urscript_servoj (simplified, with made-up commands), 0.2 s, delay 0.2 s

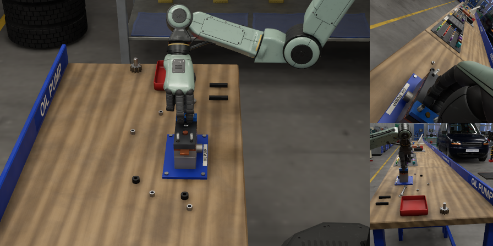R joints 7 18 88 38 -108 -86, 559 60 930, 0 0 -100, -1 100 0, 30, tips 20 32 149, 31 80 150, 8 80 150, -13 49 80. Torso joints 759. Base. Camera 471 1494 1859, 5 -83 -56, -100 -5 -2
servoj([0.1224, 0.3229, 1.5353, 0.6713, -1.8771, -1.4982])
rq_move(189)
set_thumb([0.020, 0.032, 0.149])
set_index([0.031, 0.080, 0.150])
set_middle([0.008, 0.080, 0.150])
set_ring([-0.013, 0.049, 0.080])
set_torso([0.759])
set_base([0.000, 0.000, 0.0000])

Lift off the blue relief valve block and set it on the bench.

servoj([0.1226, 0.3219, 1.5344, 0.6705, -1.8752, -1.4998])
rq_move(211)
set_thumb([0.020, 0.037, 0.149])
set_index([0.031, 0.076, 0.150])
set_middle([0.008, 0.075, 0.150])
